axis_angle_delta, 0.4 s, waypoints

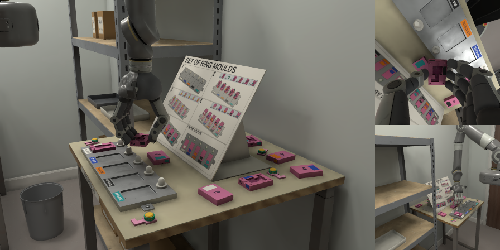R 406 42 79, -3 3 -100, -79 61 4, 40, tips 0 -33 175, 30 30 178, 0 31 178, -30 31 178. Base. Camera 95 -827 376, 45 85 -28, 89 -46 0

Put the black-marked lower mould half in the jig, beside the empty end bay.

position: -5.1 -9.3 -0.2; rotation: -0.01 0.04 -1.00 38.6; gripper: 2.5; thumb: 0.0 1.3 -0.4; index: 0.0 -0.8 -0.2; middle: 0.0 -0.8 -0.2; ring: 0.0 -0.8 -0.2
base: 0.0 0.0 0.0
